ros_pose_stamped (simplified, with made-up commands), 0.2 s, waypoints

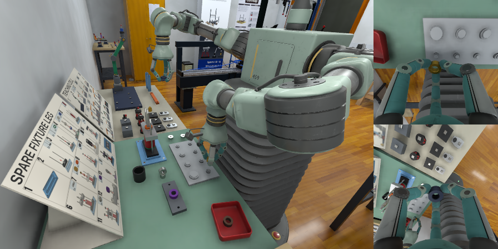R 399 -326 255, 0 0 -100, -100 1 0, 24, tips 0 -20 146, 16 10 146, -18 11 145. L 350 81 78, 0 0 -100, 49 -87 0, 21, tips 0 17 146, 17 -9 146, -16 -9 146. Base. Camera 630 490 505, -35 -79 -51, -92 38 4
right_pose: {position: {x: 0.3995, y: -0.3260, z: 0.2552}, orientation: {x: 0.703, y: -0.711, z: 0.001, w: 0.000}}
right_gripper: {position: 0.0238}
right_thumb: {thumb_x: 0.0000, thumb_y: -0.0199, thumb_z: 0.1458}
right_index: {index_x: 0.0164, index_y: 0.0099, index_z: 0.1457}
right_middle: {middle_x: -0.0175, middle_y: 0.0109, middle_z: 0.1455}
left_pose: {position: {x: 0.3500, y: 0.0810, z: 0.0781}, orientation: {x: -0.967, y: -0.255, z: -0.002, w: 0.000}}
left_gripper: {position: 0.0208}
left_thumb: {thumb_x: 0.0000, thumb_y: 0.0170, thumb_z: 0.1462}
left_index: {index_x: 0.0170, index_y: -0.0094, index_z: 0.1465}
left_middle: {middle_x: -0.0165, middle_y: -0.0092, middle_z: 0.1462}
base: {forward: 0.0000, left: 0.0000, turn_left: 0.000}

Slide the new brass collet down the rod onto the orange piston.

right_pose: {position: {x: 0.3995, y: -0.3265, z: 0.2551}, orientation: {x: 0.703, y: -0.711, z: -0.002, w: 0.000}}
right_gripper: {position: 0.0089}
right_thumb: {thumb_x: -0.0010, thumb_y: -0.0146, thumb_z: 0.1437}
right_index: {index_x: 0.0069, index_y: 0.0067, index_z: 0.1417}
right_middle: {middle_x: -0.0068, middle_y: 0.0054, middle_z: 0.1405}
left_pose: {position: {x: 0.3502, y: 0.0797, z: 0.1320}, orientation: {x: -0.969, y: -0.248, z: 0.000, w: -0.001}}
left_gripper: {position: 0.0063}
left_thumb: {thumb_x: 0.0000, thumb_y: 0.0091, thumb_z: 0.1431}
left_index: {index_x: 0.0068, index_y: -0.0038, index_z: 0.1416}
left_middle: {middle_x: -0.0065, middle_y: -0.0038, middle_z: 0.1415}
base: {forward: 0.0004, left: 0.0001, turn_left: 0.000}
